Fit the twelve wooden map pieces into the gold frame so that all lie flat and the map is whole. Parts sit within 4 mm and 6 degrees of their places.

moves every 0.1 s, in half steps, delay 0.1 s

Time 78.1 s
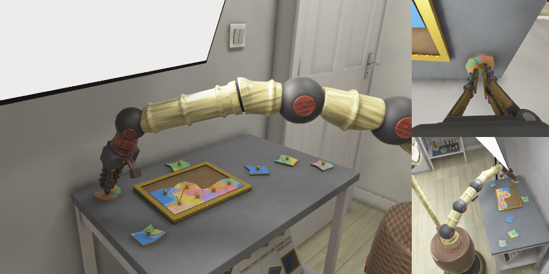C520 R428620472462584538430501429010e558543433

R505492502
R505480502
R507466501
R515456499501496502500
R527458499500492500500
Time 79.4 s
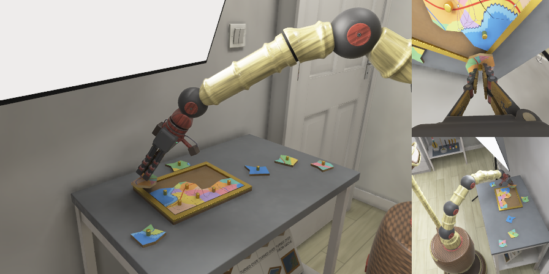C520 R460610474448583518469501405010e586506439

R580498513499458498500
R578496514499456498500
R580494518499452498500
R587496521499444498500
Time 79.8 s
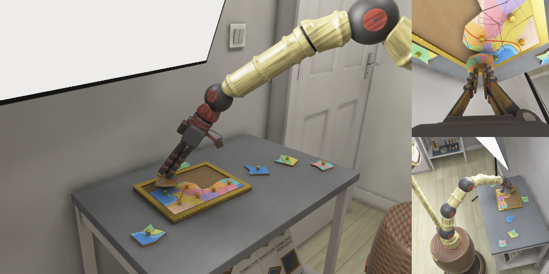C520 R476610477446584502499501400010e597498444

R591498526499436498500
R590498528498432501500
R582498530498432501500
R568500529499438498500
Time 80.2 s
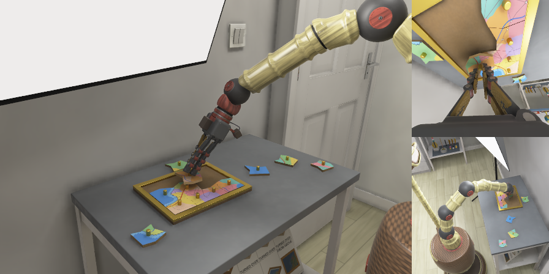C520 R494610482450584479540501408010e606497452

R549508523499450498500
R526516515499472498500
R512518505500488500500
R504508500
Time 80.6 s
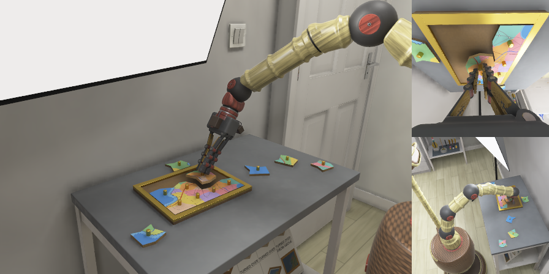C520 R502613486459584465564500423010e606501459

hold
hold
hold
hold
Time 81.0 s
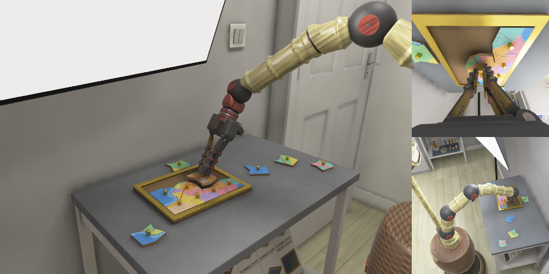C520 R502614486459584465565500424010e606501460

hold
R503498501
R502502499
R500506500499500498500
R500508500
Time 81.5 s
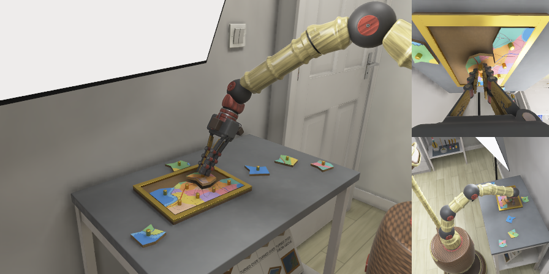C520 R502614486459584465565500424010e605502460

R500508500
R504508498
R504506495
R503504494
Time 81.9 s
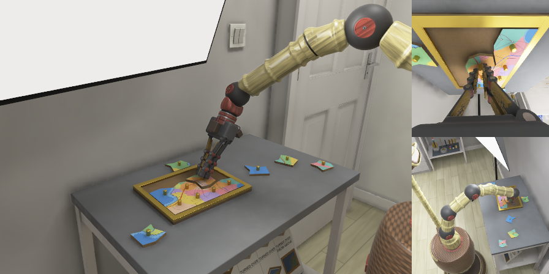C520 R502617486459584465565499424010e604503460

R502500495
R503498496
hold
hold
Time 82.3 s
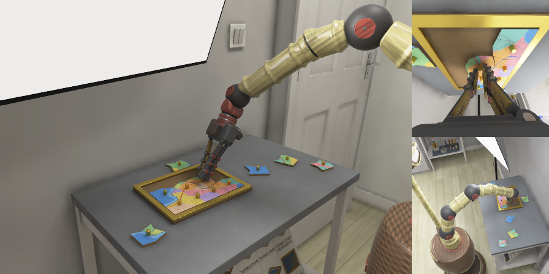C520 R502618485459584465565500424010e604503460

hold
R502496499500500500514
hold
hold
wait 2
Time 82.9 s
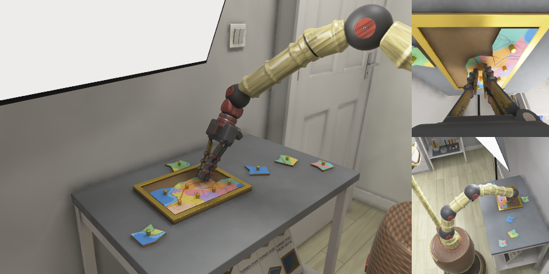C520 R501618484459584465565499424010e604503460

hold
hold
hold
R503486501
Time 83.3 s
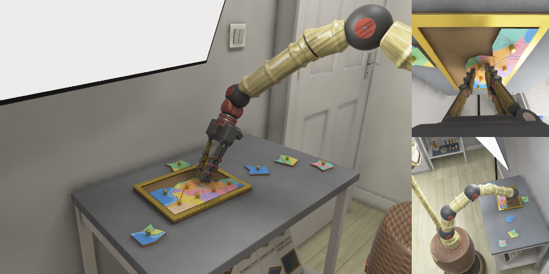C520 R502618484459584465565499424024e604503460

R503466501
R511456503501504502500
R524464507500512500500
R553480514501528497500
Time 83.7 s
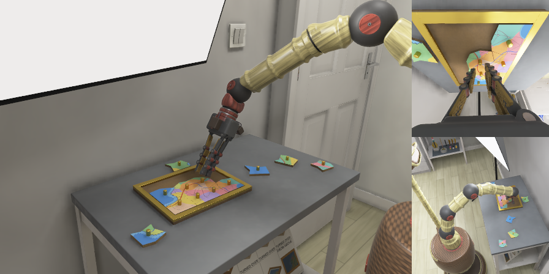C520 R502612485458584466563500423024e606501459

R585488527503548496500
R614492534503564494500
R628496535502570492500
R627502538501572490500
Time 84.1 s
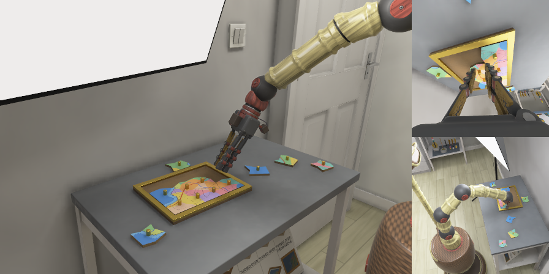C520 R520611490452586483533500406024e619492452

R624512540501574490500
R624514540501574488500
R626512539499574489500
R621504539497572490500
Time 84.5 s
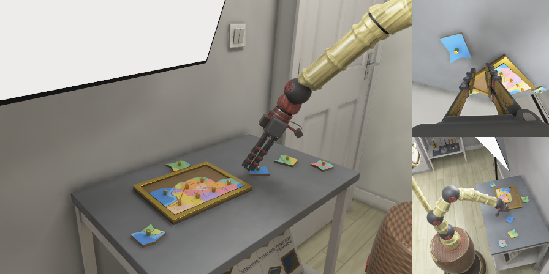C520 R545613498455589507484500401024e635484444

R614502538497570490500
R609502537497566490500
R607502538495564491500
R609502537493566492500
